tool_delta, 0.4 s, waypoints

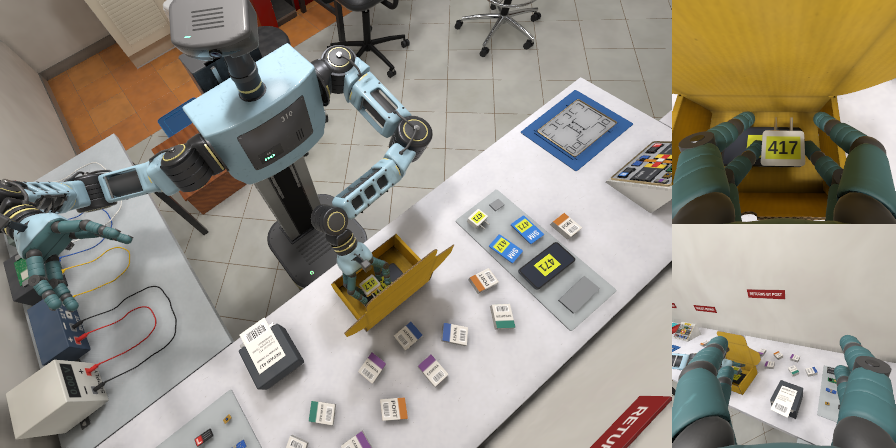R -468 480 180, 84 19 -51, -53 5 -85, 112, tips 19 -66 131, 19 66 131, -19 66 131, -19 -66 131. L -22 861 237, 39 77 -51, -80 0 -60, 59, tips 19 38 131, 19 -38 131, -19 -29 133, -19 28 133. Base. Camera 962, -12 89 44, 99 13 0

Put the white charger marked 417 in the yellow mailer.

R500500500500500500500 L464500548500500500501t500500500i500499500m500512498r500488498
